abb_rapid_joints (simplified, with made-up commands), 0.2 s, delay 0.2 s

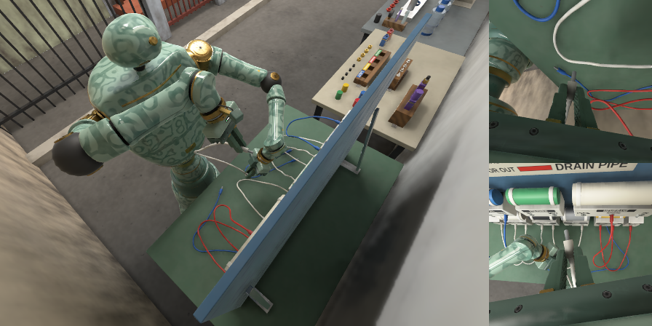R joints 130 16 -95 94 131 -96 94, 471 2 1315, 43 12 -90, 25 -97 -1, 13. L joints 70 35 -87 89 128 -81 124, 411 84 947, -31 -48 -82, 83 -56 1, 12. Torso joints 413. Base. Camera 749 -261 1859, -37 36 -86, 76 64 -6
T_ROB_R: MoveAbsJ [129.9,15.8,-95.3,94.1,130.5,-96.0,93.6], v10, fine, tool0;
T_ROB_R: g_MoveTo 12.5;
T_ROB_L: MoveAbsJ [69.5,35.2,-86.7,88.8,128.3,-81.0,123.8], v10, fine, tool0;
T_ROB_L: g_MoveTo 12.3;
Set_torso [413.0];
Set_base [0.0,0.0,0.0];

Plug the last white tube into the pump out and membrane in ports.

T_ROB_R: MoveAbsJ [124.7,31.9,-100.3,111.2,119.9,-91.2,96.7], v400, fine, tool0;
T_ROB_R: g_MoveTo 0.0;
T_ROB_L: MoveAbsJ [82.6,29.4,-92.4,92.7,123.8,-95.1,128.2], v300, fine, tool0;
T_ROB_L: g_MoveTo 0.0;
Set_base [0.1,-0.1,0.0];
